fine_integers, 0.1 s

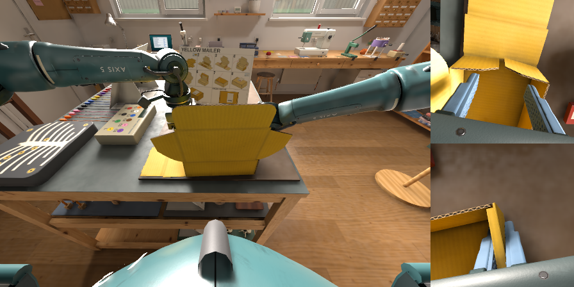R 522 -124 40, 51 2 -86, 3 -100 0, 9. L 469 95 113, 1 -1 -100, 100 -2 2, 62. Base. Head 0 42. Camera 113 -1 407, 74 0 -67, 0 -100 0
52238,-12401,3987,-30183,-466,-8347,928,46891,9544,11348,22285,21910,75,6232,0,0,0,8,7318

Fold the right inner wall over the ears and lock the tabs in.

52230,-12410,3881,-30066,-429,-8458,15,46583,13079,12233,23902,17851,150,2232,-3,-6,-3,9,7315
